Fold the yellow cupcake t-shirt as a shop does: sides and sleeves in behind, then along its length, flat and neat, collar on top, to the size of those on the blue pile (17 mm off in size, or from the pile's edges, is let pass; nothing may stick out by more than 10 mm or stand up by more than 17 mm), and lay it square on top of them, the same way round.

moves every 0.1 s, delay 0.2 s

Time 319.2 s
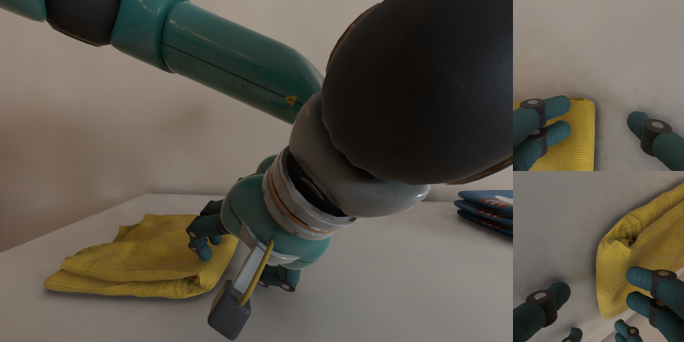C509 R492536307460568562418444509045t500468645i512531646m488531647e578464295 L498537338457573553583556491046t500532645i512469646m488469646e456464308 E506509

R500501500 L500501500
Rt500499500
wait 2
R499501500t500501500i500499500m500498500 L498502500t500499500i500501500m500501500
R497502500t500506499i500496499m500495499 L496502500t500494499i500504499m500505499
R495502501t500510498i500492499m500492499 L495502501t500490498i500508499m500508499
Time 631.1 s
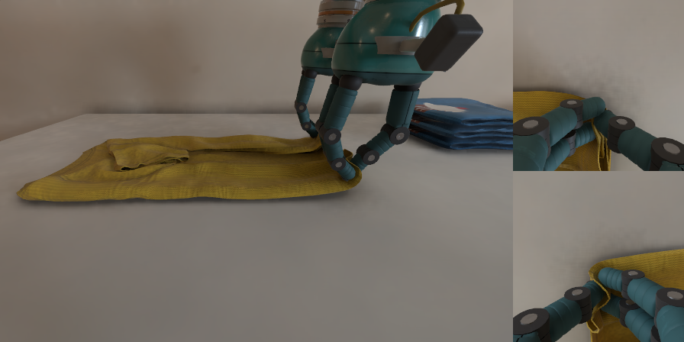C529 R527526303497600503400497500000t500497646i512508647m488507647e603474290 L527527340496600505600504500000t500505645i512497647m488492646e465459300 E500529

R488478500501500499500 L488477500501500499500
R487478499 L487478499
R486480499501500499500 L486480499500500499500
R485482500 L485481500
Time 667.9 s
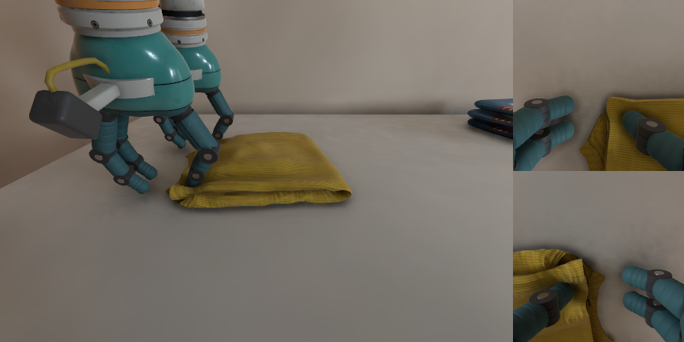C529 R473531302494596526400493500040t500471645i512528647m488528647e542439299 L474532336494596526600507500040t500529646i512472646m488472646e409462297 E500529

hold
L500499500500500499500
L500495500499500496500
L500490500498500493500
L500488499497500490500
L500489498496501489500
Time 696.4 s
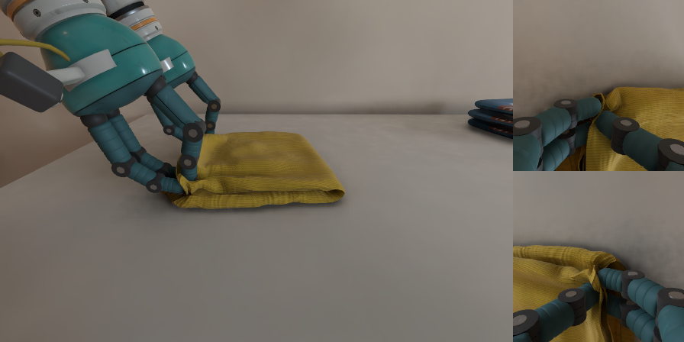C529 R479529300541591507409541495000t500494643i512507645m488506646e523445294 L477530335539590519591459504000t500506643i512494645m488492646e391469286 E500529

hold
Rt500507496i500493497m500494497 Lt500499500i500501499m500502499
Rt500499499i500501499m500501499 L501500500t500505501i500495500m500496500
Rt500488502i500510501m500511501 Lt500513502i500488501m500489501
R501500501t500484502i500514501m500515501 L501500500500499499500t500516502i500486501m500487501
Rt500485502i500513501m500514501 Li500489501
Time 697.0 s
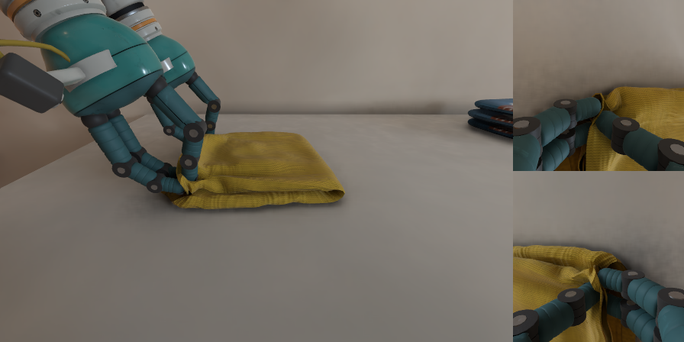C529 R479529300540591507409541495000t500494643i512507645m488507645e523445294 L478530335539590519591459504000t500507644i512493645m488492646e391469286 E500529

R500500500500500499500t500492501i500507501m500508501 Lm500494500
R500500500m500503500 L501500500
hold
R501500500 L501500500
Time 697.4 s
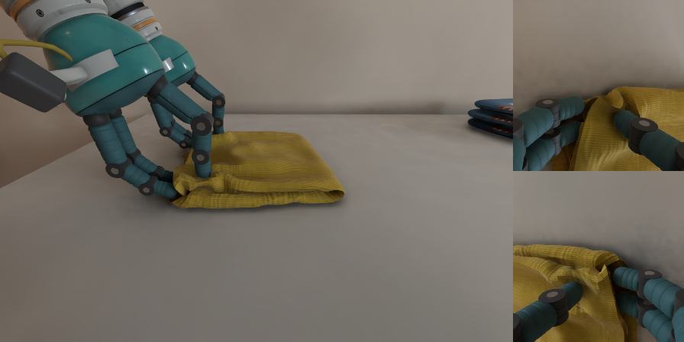C529 R479529300541591507409541495026t500478645i512521646m488521646e523445294 L478530335540590520591458505025t500522646i512480646m488480647e391469286 E500529

L501500500
L501500500500500499500
hold
hold
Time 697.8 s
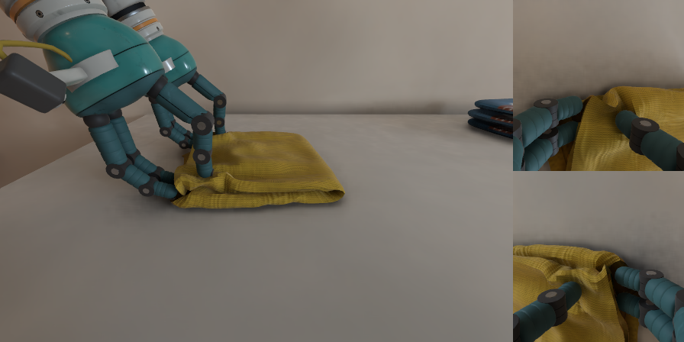C529 R479529300541591507409542495027t500477645i512522647m488522646e523445294 L478530335540590520591458505027t500523646i512479647m488478646e391469286 E500529

R501501500500500502500t500499500i500501500m500501500 L501501500500500503500t500501500i500498500m500499500
R502501500500501505500 L501501500499500506500
R503501501499501508500 L502501500499500509500
R503502501499500509500t500499500i500501500 L503501500499501510500m500499500
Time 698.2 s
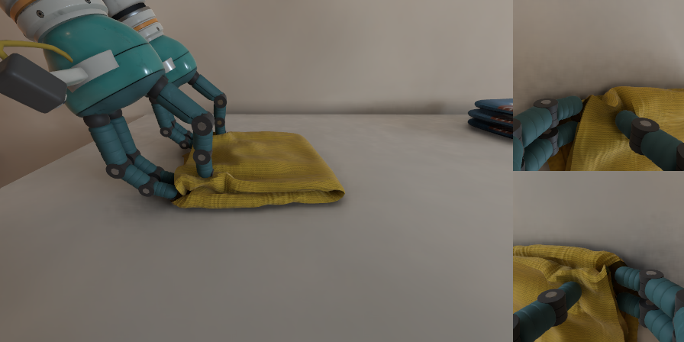C529 R479529300540591507409541495028t500477645i512522647m488522646e524445294 L478530335539590520591459505028t500523646i512479647m488478646e391469287 E500529

R502502500499500510500 L503501500499501511500
R502502500499500510500 L502502500499500511500
R503502500499500510500 L503502501499500511500
R503502500499500510500 L503502501499500510500e520492511
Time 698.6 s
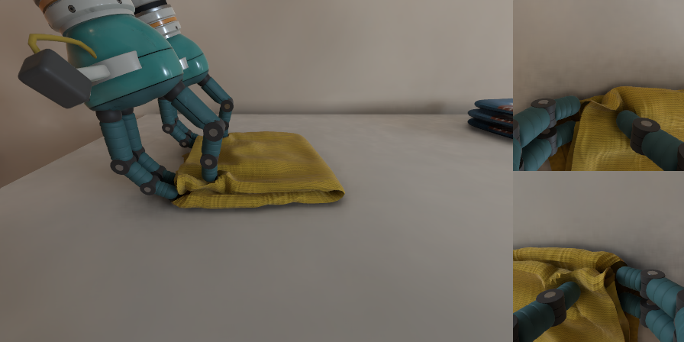C529 R480530300528596506404528496029t500476645i512523647m488523646e532443297 L479531335526595518596473505030t500524646i512477647m488477647e398467291 E500529

R502501500499500508500 L502501500499500509500
R502501500499500506500 L501500500500500507500
R501501500499501504500 L501501500500500504500t500501500
hold
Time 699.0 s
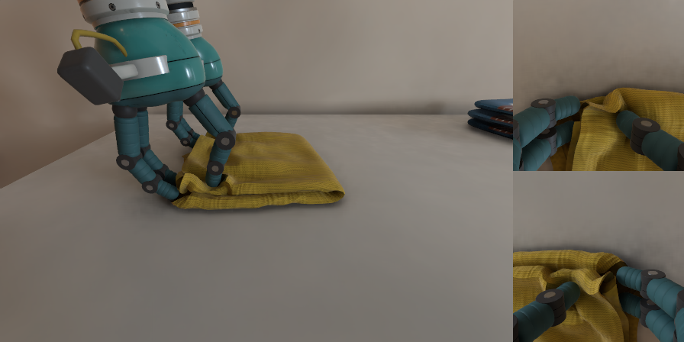C529 R481531300513599505401513495030t500476645i512523647m488523646e543444300 L480532335510598516599489505030t500524646i512477647m488477647e407465296 E500529

hold
hold
R500501500
R500502500 L500502500
R500503500 L500504500
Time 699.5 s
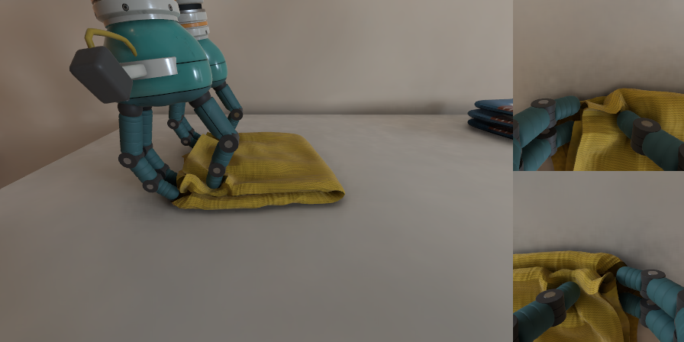C529 R481531300511599504401511496030t500476645i512523647m488523646e544444300 L480532335508598516599491505030t500524646i512477647m488477647e407464297 E500529

R500504500 L500505500
R500504500 L500505500
R500504500 Lt500501500
hold
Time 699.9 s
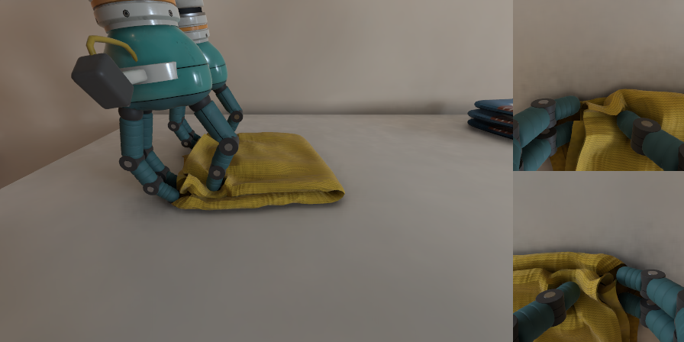C529 R481532300511599504401511496029t500476645i512523647m488522646e544444300 L480533335508598516599491505030t500524645i512477647m488477646e407465297 E500529

Rt500499501m500501501 L500505500
R501504500
Rm500502501 L500504500t500501500
Ri500502501 Lm500499501
Rm500503501
Ri500503501 Lm500499502
Rt500501500
Rm500503501 Lt500501501
Rt500506500i500496501m500496501 Lt500496501i500505500m500504501
Ri500496500m500496500 Lm500505500
R501504500500499499500t500506500i500495500m500495500 Lt500495500i500505500m500505500
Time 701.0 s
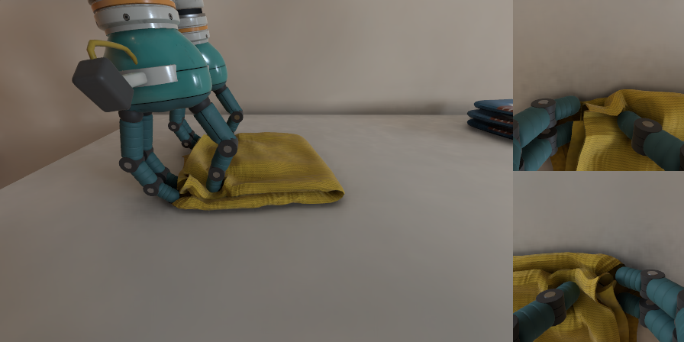C529 R481532300511599504401511496029t500476646i512522646m488522646e543445300 L480533335508598516599491505030t500524645i512477647m488478647e407465297 E500529

Rt500506500i500495500m500495500 Lt500494500i500505500m500505500
R501503500500500499500t500501499i500495500m500495500 L500504500500500499500t500494499i500505500m500505500
Ri500495500m500495500 Lt500494499i500505500
R501504500499500499500i500495500m500494500 L499505500499500499500t500494499i500505500m500505500
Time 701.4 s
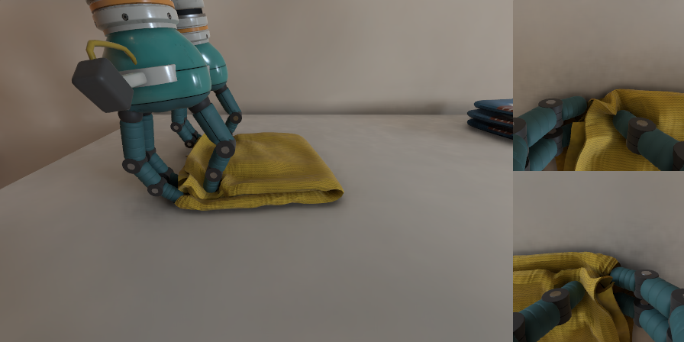C529 R481532300511599505401512495020t500480646i512517647m488517647e543445300 L480533335508598516599491505020t500520646i512483647m488483646e407465297 E500529

R501504500499500498500i500495500m500494500 L500505500499500499500t500494500i500505500m500505500
Ri500495500m500494500 L500504500500500499500t500499500i500505500
R502504501500499498500t500500501i500495500m500494500 L500504500500500499500i500506500m500505500
Ri500495500m500494500 L500505500500500499500i500506500m500505500
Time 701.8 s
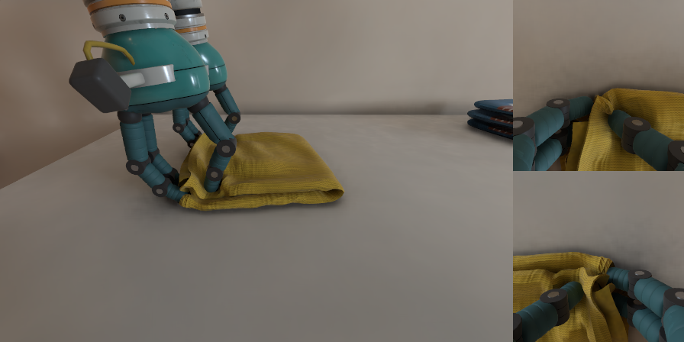C529 R481532300513599504401513495016t500479645i512512647m488512647e542445300 L480533335510598516599489505012t500516646i512488647m488486647e407466297 E500529

Ri500495500m500494500 L500505500500500499500i500506500m500505500
R503504500500500498500i500495500m500493500 L501505500500500499500i500506500m500502500
Rt500501499i500494500m500493499 L501504500499500499500i500507500m500499500
Ri500494500m500494499 L501504500499500499500t500494498i500505498m500504499
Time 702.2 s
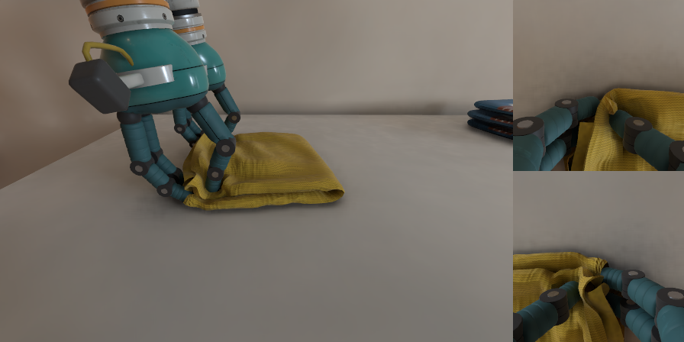C529 R481532300515599504401515495012t500478646i512508647m488507648e542445300 L480533335512598516599487505009t500518646i512494647m488489647e406466296 E500529

R502504501500500499500i500494500 L501505500500500499500t500487495i500508495m500509497
Rt500507498i500497498m500495497 L501505499500500499500t500482493i500511493m500514495
R502503500499500499500t500514496i500494496m500491495 Lt500484493
Rt500519493i500490494m500487493
